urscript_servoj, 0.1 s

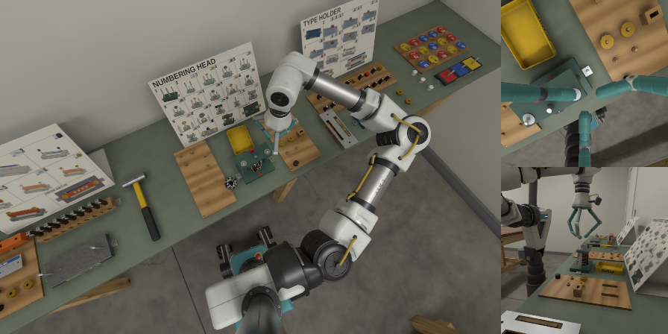R joints 122 59 -92 107 -73 104 12, 465 -237 149, 0 0 -100, -79 -61 0, 28, tips 0 -18 166, 19 11 166, -18 11 166. Torso joints 249. Camera 144 -29 867, 34 -12 -93, -35 -94 0
servoj([2.1281, 1.0304, -1.6136, 1.8651, -1.2720, 1.8135, 0.2120])
rq_move(214)
set_thumb([0.000, -0.018, 0.166])
set_index([0.019, 0.011, 0.166])
set_middle([-0.018, 0.011, 0.166])
set_torso([0.249])

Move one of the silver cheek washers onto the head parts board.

servoj([2.1413, 1.0156, -1.6252, 1.8888, -1.2556, 1.8001, 0.4618])
rq_move(217)
set_thumb([0.000, -0.019, 0.167])
set_index([0.018, 0.010, 0.167])
set_middle([-0.018, 0.010, 0.167])
